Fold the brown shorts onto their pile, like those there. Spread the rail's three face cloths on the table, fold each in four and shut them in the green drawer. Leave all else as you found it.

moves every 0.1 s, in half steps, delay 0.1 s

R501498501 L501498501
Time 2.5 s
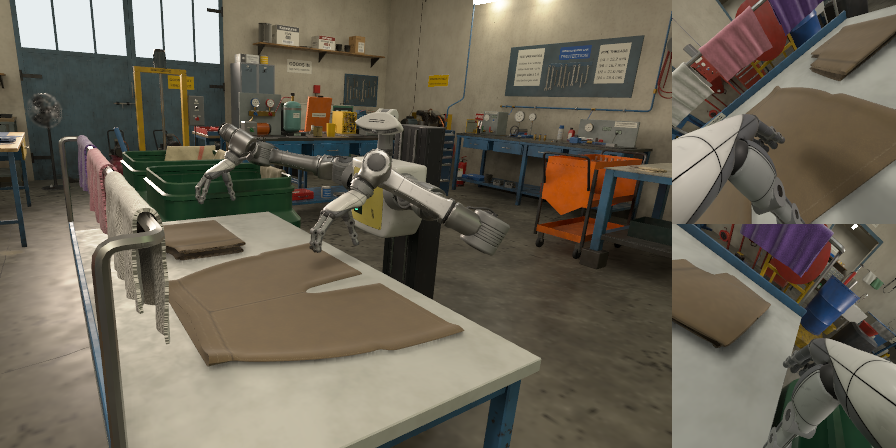C516 R393592649500600500413500451104t509490633i525612635m507613635r489613631e418560747 L504592530500600500587500549104t509510633i525388635m507387635r489387631e605581537

E502490
E506465
E511432
E515403
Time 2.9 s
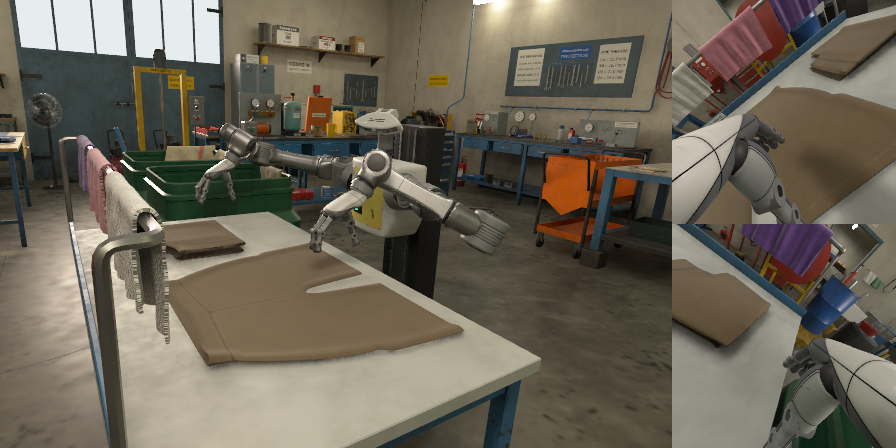C516 R394592649500600500413500451104t509490633i525612635m507613635r489613631e418560747 L504592530500600500587500549104t509510633i525388635m507387635r489387631e605581537

E518390
E517397
E512423
hold
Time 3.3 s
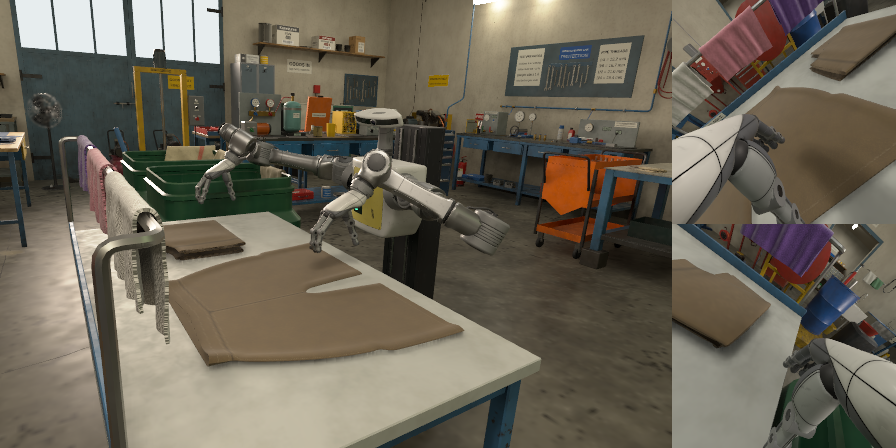C516 R394592649500600500413500451104t509490633i525612635m507613635r489613631e418560747 L504592530500600500587500549104t509510633i525388635m507387635r489387631e605581537

hold
hold
hold
hold
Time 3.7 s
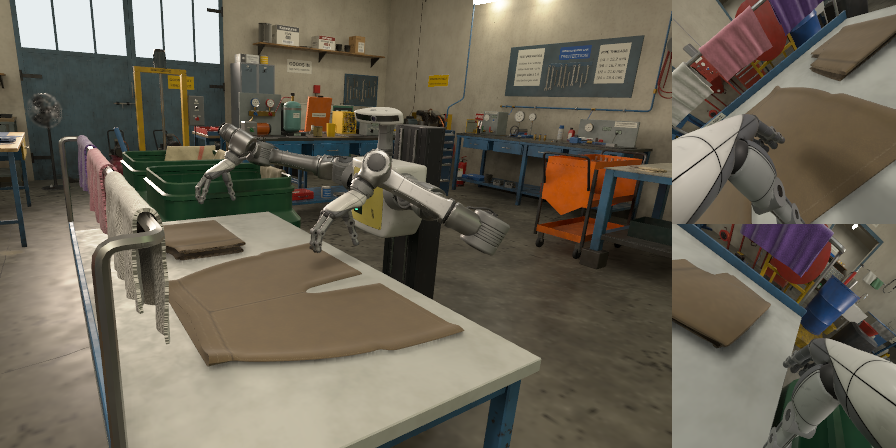C516 R393592649500600500413500451104t509490633i525612635m507613635r489613631e418560747 L504592530500600500587500549104t509510633i525388635m507387635r489387631e605581537

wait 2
E508503
E531510
E564520
E598531
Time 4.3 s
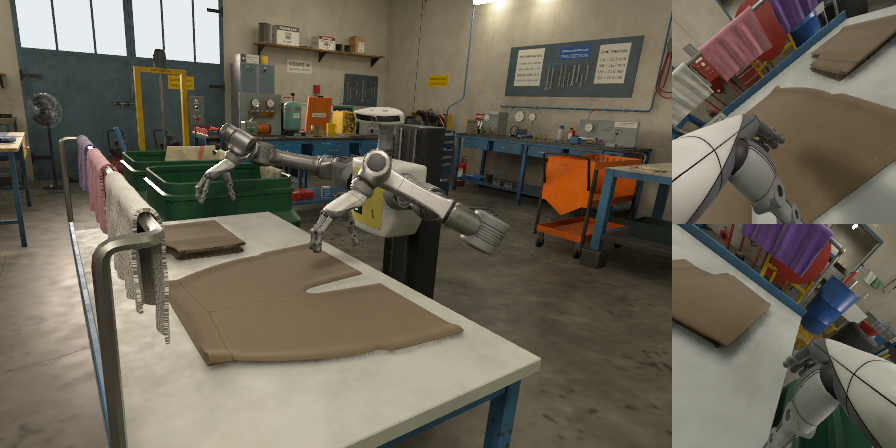C516 R393592649500600500413500451104t509490633i525612635m507613635r489613631e418560747 L504592530500600500587500549104t509510633i525388635m507387635r489387631e605581537

E623539
E633543
E628541
E606534
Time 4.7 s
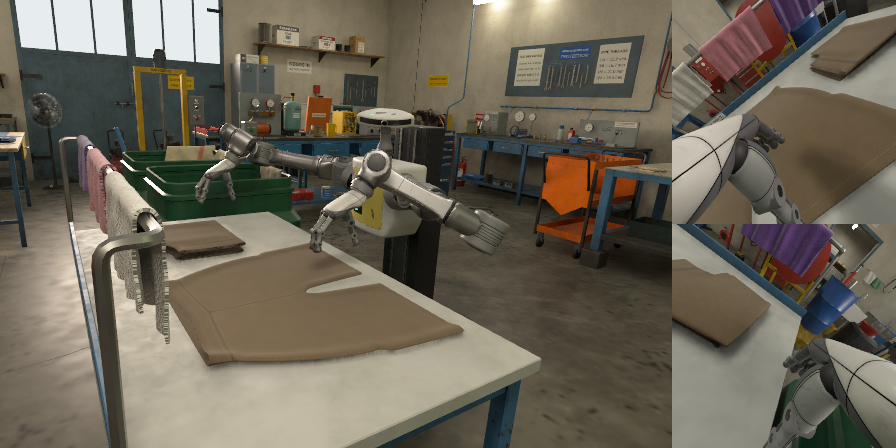C516 R394592649500600500413500451104t509490633i525612635m507613635r489613631e418560747 L504592530500600500587500549104t509510633i525388635m507387635r489387631e605581537

E571523
hold
hold
hold
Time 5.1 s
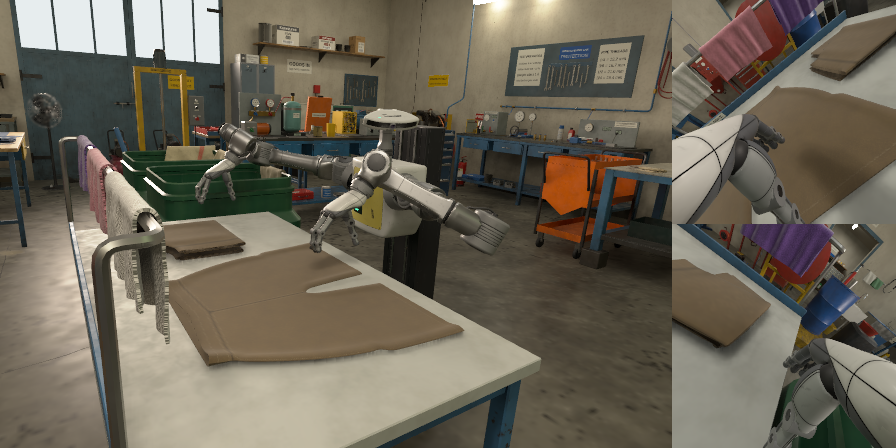C516 R393592649500600500413500451104t509490633i525612635m507613635r489613631e418560747 L504592530500600500587500549104t509510633i525388635m507387635r489387631e605581537

hold
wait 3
R501496504 L502494502
R501486504e500490500 L502486502e498488500
R500474502e498478498 L502474502e498474500
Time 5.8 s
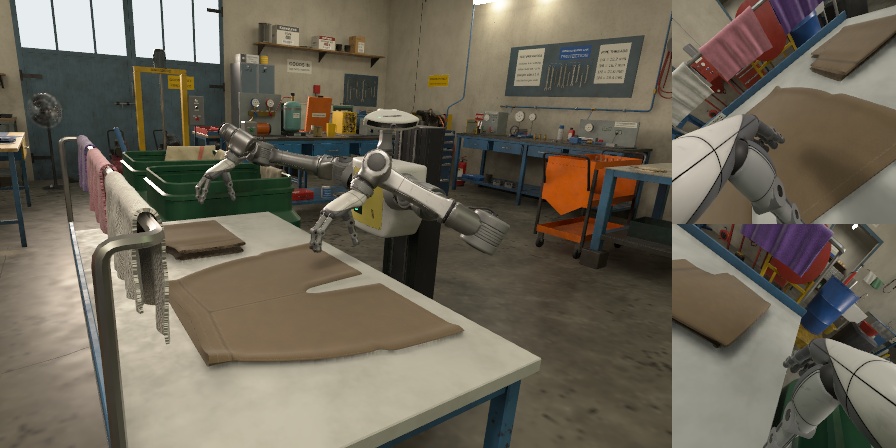C516 R393591649500600500413500451104t509490633i525612635m507613635r489613631e418559747 L504591530500600500587500549104t509510633i525388635m507387635r489387631e605580537

R500462502e498466498 L501462504e498464500
R502456502e500458498 L501454504e498456500
R502446502e501454496 L502446502e496450497
R502448502e499460496 L502448500e495454497
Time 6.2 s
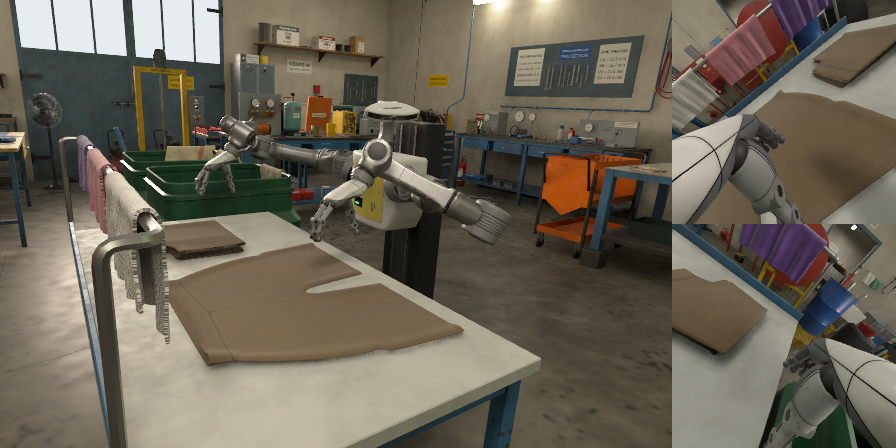C516 R393583649500600500413500451104t509490633i525612635m507613635r489613631e418553747 L504583530500600500587500549104t509510633i525388635m507387635r489387631e605574537

R502456502e498462498 L502454502e496458499
R502456502e498458498 L500454502e498456500
R500452502e500454498 L502450502e498452500
R500458502e500460498 L502456502e498458500
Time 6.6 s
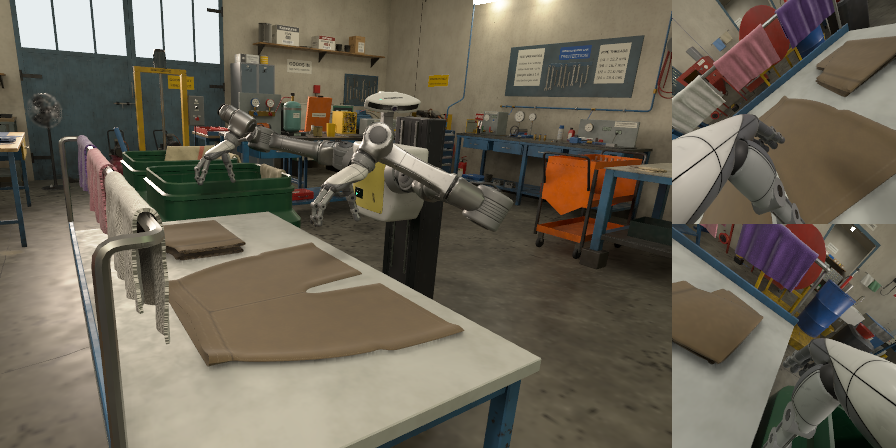C516 R394573649500600500413500451104t509490633i525612635m507613635r489613631e418543747 L504573530500600500587500549104t509510633i525388635m507387635r489387631e605565537

R502466502e498468498 L502464502e498466500
R502458502e498462498 L502458502e496460499
R502452502e498456498 L502452502e498454500
R501452504e500456498 L502452502e498454500
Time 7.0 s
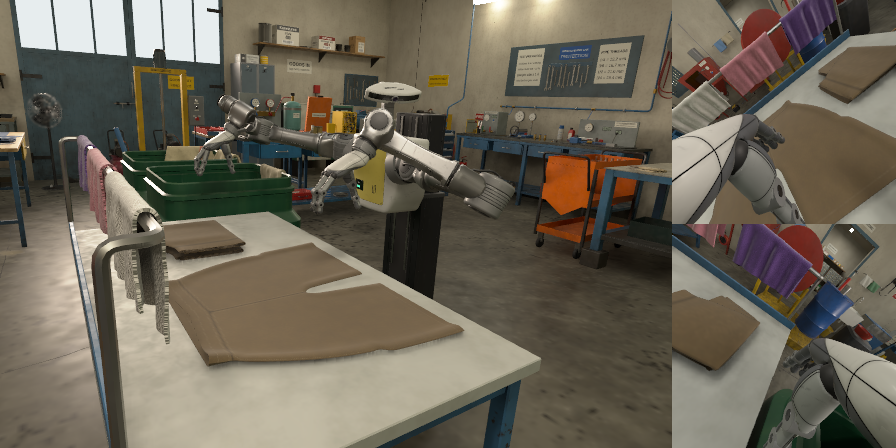C516 R393563648500600500413500451104t509490633i525612635m507613635r489613631e418532747 L504563530500600500587500549104t509510633i525388635m507387635r489387631e605554537

R501462504e500464498 L502460502e498462500
R500464502e498468498 L502464502e496466499
R500460502e498464498 L502458502e496460499
R502454502e498458498 L501454504e498454500
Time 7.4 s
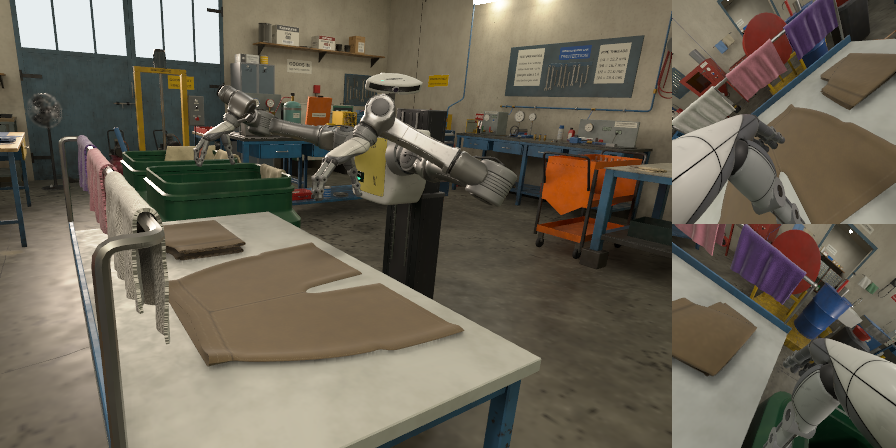C516 R393556649500600500413500451104t509490633i525612635m507613635r489613631e418526747 L504556530500600500587500549104t509510633i525388635m507387635r489387631e605548537

R502452502e498456498 L501452504e498452500
R502452502e498454498 L502452502e498452500
R502456502e500456498 L502454502e498456500
R502462502e500462500 L502460502e498462500
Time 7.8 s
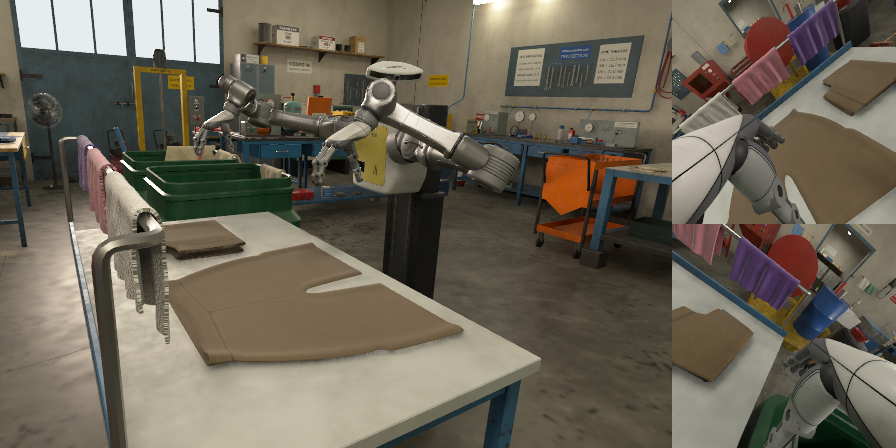C516 R393546649500600500413500451104t509490633i525612635m507613635r489613631e418514747 L504546530500600500587500549104t509510633i525388635m507387635r489387631e605536537

R501470504e498470500 L502470502e498468500
R502480502e498480500 L502480502e498478500
hold
hold
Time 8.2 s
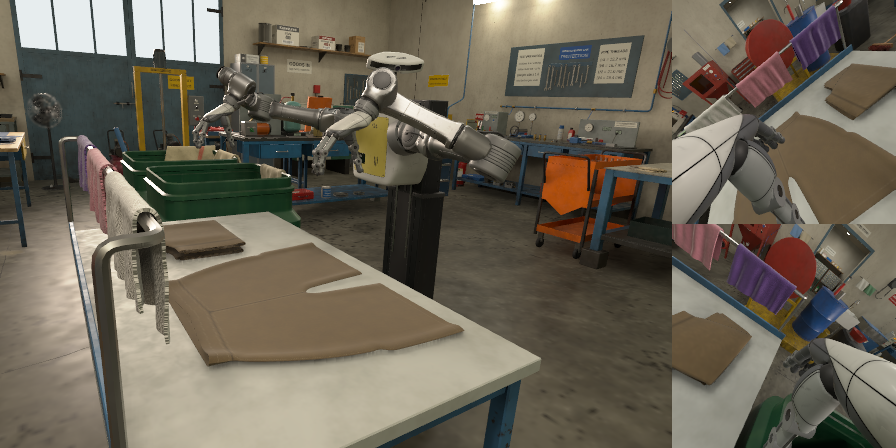C516 R394542649500600500413500451104t509490633i525612635m507613635r489613631e418510747 L504542530500600500587500549104t509510633i525388635m507387635r489387631e605531537

hold
hold
hold
E496500
E479501
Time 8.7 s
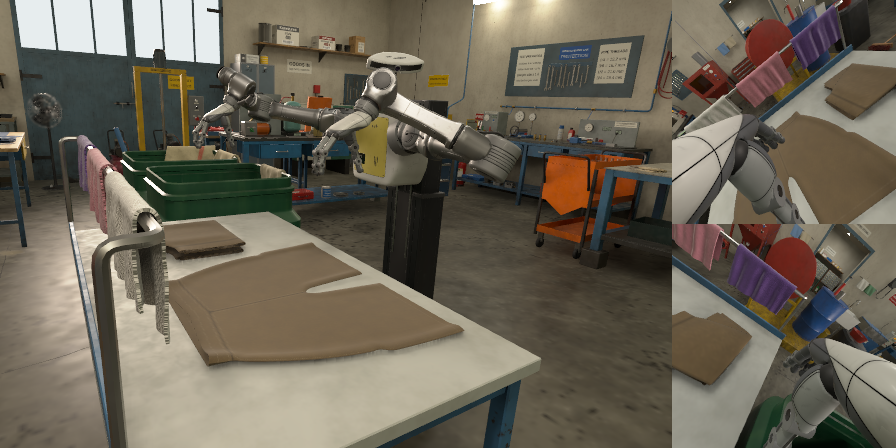C516 R394542649500600500413500451104t509490633i525612635m507613635r489613631e418510747 L504542530500600500587500549104t509510633i525388635m507387635r489387631e605531537

E451502
E418504
R499498504 E387506
E363507
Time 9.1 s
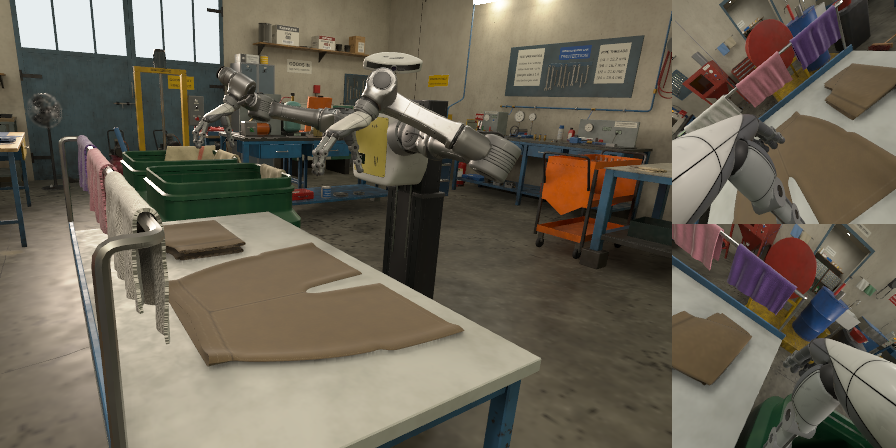C516 R393542649500600500413500451104t509490633i525612635m507613635r489613631e418510747 L504542530500600500587500549104t509510633i525388635m507387635r489387631e605531537

E348508
E343508
E348508
E365507
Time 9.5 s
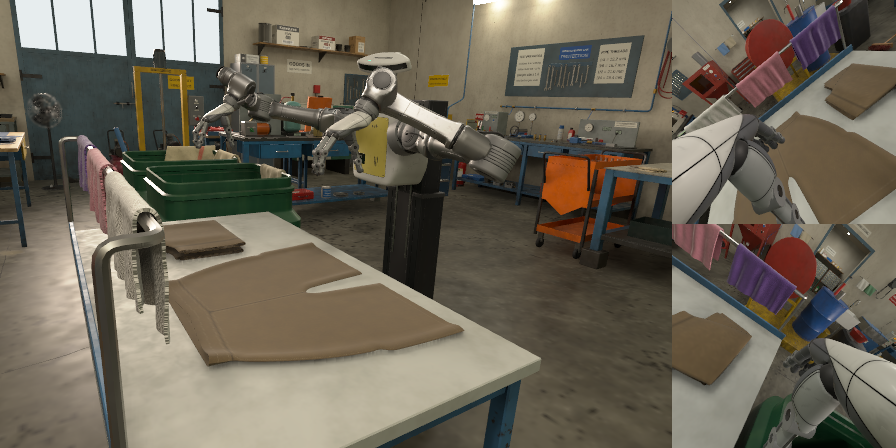C516 R393542649500600500413500451104t509490633i525612635m507613635r489613631e418510747 L504542530500600500587500549104t509510633i525388635m507387635r489387631e605531537

E390506
E423504
hold
hold
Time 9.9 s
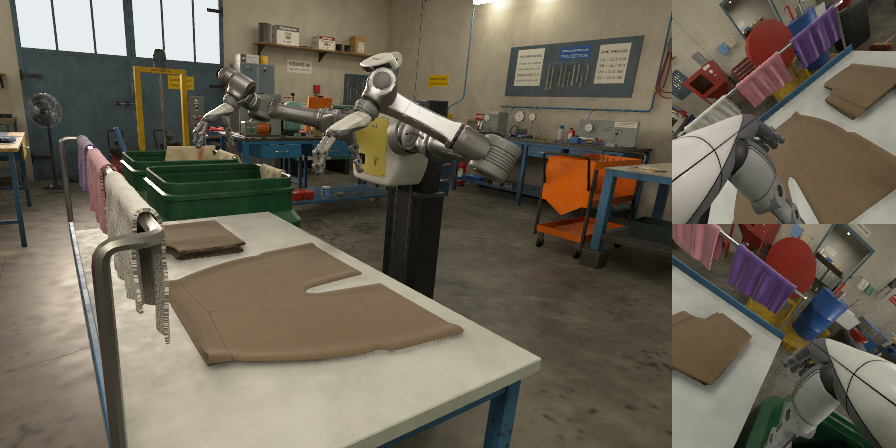C516 R393542649500600500413500451104t509490633i525612635m507613635r489613631e418510747 L504542530500600500587500549104t509510633i525388635m507387635r489387631e605531537

hold
L501498503
hold
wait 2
B501502502
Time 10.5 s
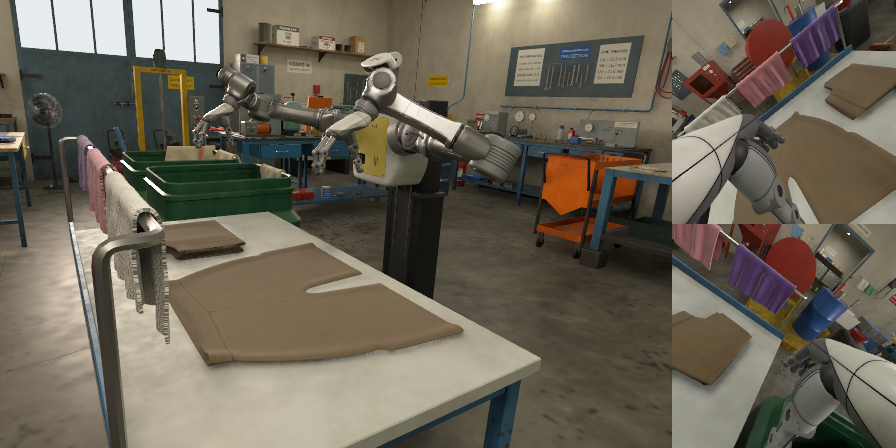C516 R393542649500600500413500451104t509490633i525612635m507613635r489613631e418510747 L504542530500600500587500549104t509510633i525388635m507387635r489387631e605531537

B504510512
B510523526
B515536540
B519547552
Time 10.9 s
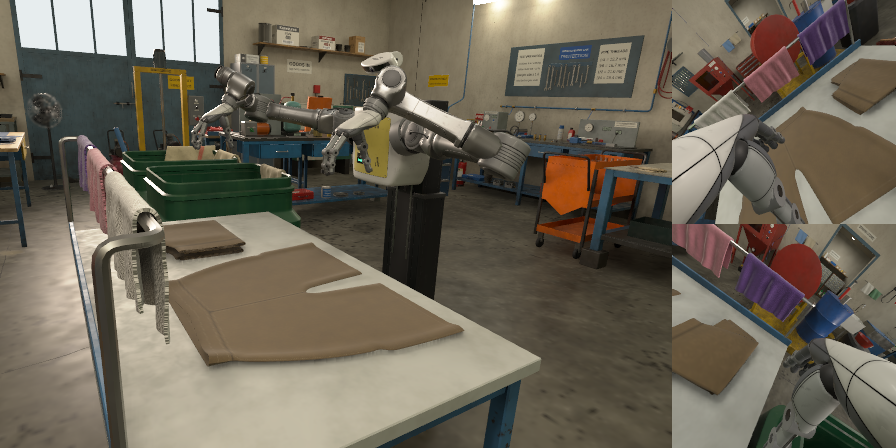C516 R397542630500600499417500445104t509490633i525612635m506613635r489613631e415510728 L515541519500600499583500555104t509510633i525388635m507387635r489387631e617531531

B521555560
B522558564
B521557563
B519551558
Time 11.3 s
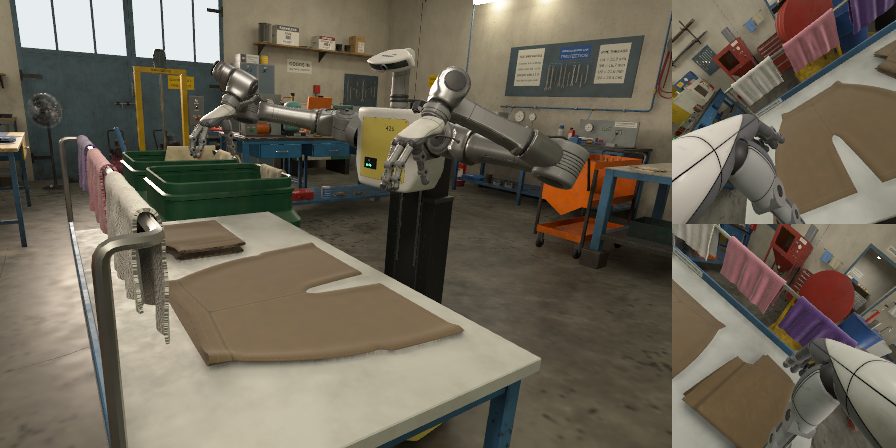C516 R416542575500600500428500431104t509490633i525612635m507613635r489613631e415510677 L551542487500600501572500569104t509510633i525388635m507387635r489387631e648531520

B517543549
B513531536
B507518520
B504508507
